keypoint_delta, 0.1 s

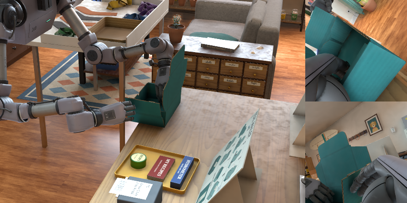R -89 840 1569, 37 38 85, 88 -42 -20, 21, tips 16 31 123, 22 66 124, 5 69 124, -13 71 122, -33 71 109. L 87 919 1819, 36 93 -12, 38 -3 93, 73, tips 15 -3 124, 24 -91 125, 5 -91 125, -15 -91 122, -37 -91 108. Base. Camera 1781, 1 46 89, 100 -2 0

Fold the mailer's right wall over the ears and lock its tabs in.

R515485513487531486502512497t499492501i500504501m500501501r500500500l500500500 L497512497502498511500503503t500500500i500497501m500500500r499500500l500500500 B500500500
